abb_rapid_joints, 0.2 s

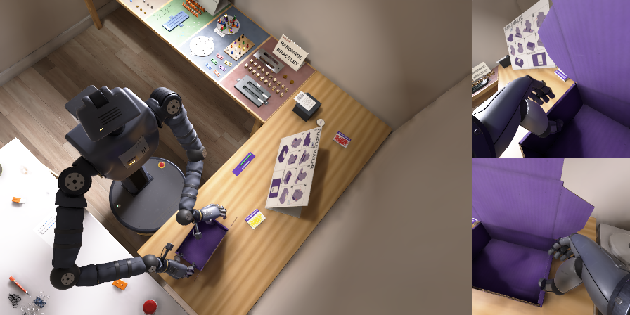R joints 66 52 -105 99 30 -23 94, 528 -155 87, -4 48 -87, 100 3 -3, 52, tips 16 13 124, 22 80 125, 3 81 126, -13 81 121, -28 83 109. L joints 27 4 -60 82 -26 -111 120, 509 86 60, 31 14 -94, -33 -91 -25, 46, tips 15 -16 124, 21 -76 125, 4 -76 125, -12 -77 121, -28 -79 109. Torso joints 763. Base. Camera 630 -170 1683, -16 33 -93, 75 65 10
T_ROB_R: MoveAbsJ [66.2,52.2,-104.6,99.5,29.9,-22.6,94.0], vmax, fine, tool0;
T_ROB_R: g_MoveTo 52.5;
T_ROB_R: Set_thumb [15.8,13.1,124.3];
T_ROB_R: Set_index [21.7,80.5,125.2];
T_ROB_R: Set_middle [3.0,80.6,125.7];
T_ROB_R: Set_ring [-12.6,81.0,121.5];
T_ROB_R: Set_little [-27.7,82.8,109.4];
T_ROB_L: MoveAbsJ [27.3,3.6,-60.2,81.8,-26.2,-110.8,119.5], vmax, fine, tool0;
T_ROB_L: g_MoveTo 45.6;
T_ROB_L: Set_thumb [15.1,-15.8,124.1];
T_ROB_L: Set_index [21.1,-76.4,125.2];
T_ROB_L: Set_middle [3.8,-76.4,125.0];
T_ROB_L: Set_ring [-12.3,-76.7,121.4];
T_ROB_L: Set_little [-27.9,-78.7,109.4];
Set_torso [763.3];
Set_base [0.0,0.0,0.0];

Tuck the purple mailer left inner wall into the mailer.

T_ROB_R: MoveAbsJ [65.7,51.3,-105.4,97.8,30.3,-21.9,93.5], vmax, fine, tool0;
T_ROB_R: g_MoveTo 51.4;
T_ROB_R: Set_thumb [5.6,14.3,123.5];
T_ROB_R: Set_index [15.0,83.9,124.8];
T_ROB_R: Set_middle [7.6,79.4,126.2];
T_ROB_R: Set_ring [-12.6,81.6,121.5];
T_ROB_R: Set_little [-27.6,83.5,109.4];
T_ROB_L: MoveAbsJ [29.6,3.4,-64.3,79.4,-27.9,-110.9,114.0], vmax, fine, tool0;
T_ROB_L: g_MoveTo 50.6;
T_ROB_L: Set_thumb [15.2,-13.2,124.1];
T_ROB_L: Set_index [21.1,-78.7,125.2];
T_ROB_L: Set_middle [3.8,-79.1,125.0];
T_ROB_L: Set_ring [-12.3,-79.8,121.4];
T_ROB_L: Set_little [-27.8,-81.6,109.4];
